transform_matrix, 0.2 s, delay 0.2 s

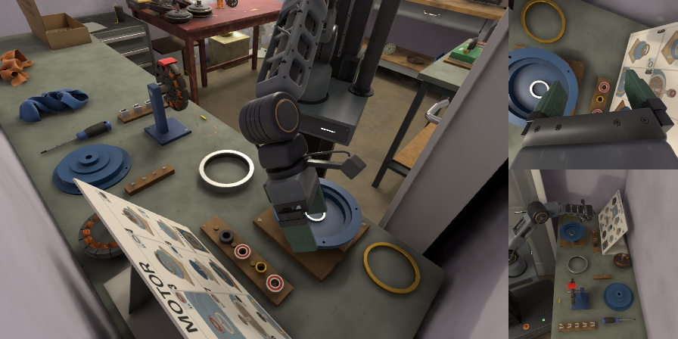R 641 190 164, 16 55 -82, 97 7 24, 94. Base. Camera 943 213 547, -67 -29 -68, -44 89 5
matrix: -0.184 0.969 0.164 0.641 0.833 0.065 0.549 0.190 0.522 0.237 -0.819 0.164; gripper: 0.094
base: 0.000 0.000 0.000

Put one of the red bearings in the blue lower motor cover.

matrix: 0.232 0.925 0.301 0.685 0.696 -0.373 0.613 0.175 0.679 0.067 -0.731 0.132
